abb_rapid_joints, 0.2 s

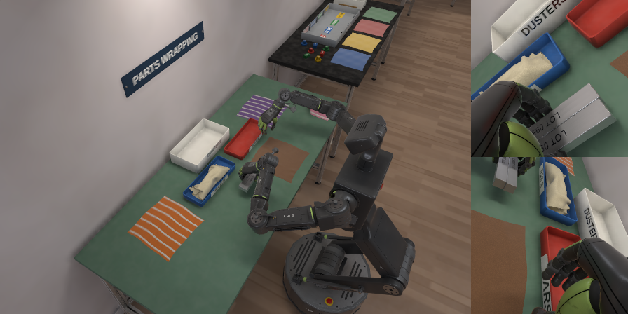R joints 78 45 -62 72 100 -77 -41, 577 -231 118, 0 1 -100, 42 91 1, 34, tips 15 22 124, 21 72 125, 4 71 125, -13 72 122, -28 74 110. L joints 70 30 -69 109 41 -93 68, 513 80 63, 0 1 -100, -100 0 0, 42, tips 15 -22 124, 21 -79 125, 4 -79 125, -12 -79 122, -28 -75 109. Torso joints 342. Base. Camera -21 1066 1407, 37 -58 -73, -85 -52 -1
T_ROB_R: MoveAbsJ [77.9,44.6,-61.8,72.5,99.7,-77.0,-40.8], vmax, fine, tool0;
T_ROB_R: g_MoveTo 34.4;
T_ROB_R: Set_thumb [14.6,22.2,124.1];
T_ROB_R: Set_index [21.1,71.8,125.5];
T_ROB_R: Set_middle [4.1,71.3,125.4];
T_ROB_R: Set_ring [-12.7,72.0,121.5];
T_ROB_R: Set_little [-28.0,73.8,109.5];
T_ROB_L: MoveAbsJ [69.9,29.9,-69.5,109.0,41.0,-93.0,68.4], vmax, fine, tool0;
T_ROB_L: g_MoveTo 41.6;
T_ROB_L: Set_thumb [15.0,-22.0,124.0];
T_ROB_L: Set_index [20.8,-78.5,125.3];
T_ROB_L: Set_middle [3.7,-78.8,125.0];
T_ROB_L: Set_ring [-12.4,-78.6,121.5];
T_ROB_L: Set_little [-27.8,-75.1,109.1];
Set_torso [342.2];
Set_base [0.0,0.0,0.0];

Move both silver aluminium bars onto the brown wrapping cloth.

T_ROB_R: g_MoveTo 33.9;
T_ROB_R: Set_thumb [14.5,22.5,124.2];
T_ROB_R: Set_index [21.1,71.9,125.0];
T_ROB_R: Set_middle [4.1,71.8,124.7];
T_ROB_R: Set_ring [-13.0,71.8,121.8];
T_ROB_R: Set_little [-27.9,74.0,109.5];
T_ROB_L: MoveAbsJ [70.1,29.9,-69.4,109.1,41.1,-93.2,68.4], vmax, fine, tool0;
T_ROB_L: g_MoveTo 27.0;
T_ROB_L: Set_thumb [18.0,-60.0,108.9];
T_ROB_L: Set_index [20.3,-51.6,118.4];
T_ROB_L: Set_middle [4.6,-66.8,121.9];
T_ROB_L: Set_ring [-12.6,-74.2,121.0];
T_ROB_L: Set_little [-27.2,-74.3,109.1];
Set_base [-2.0,-5.5,0.0];
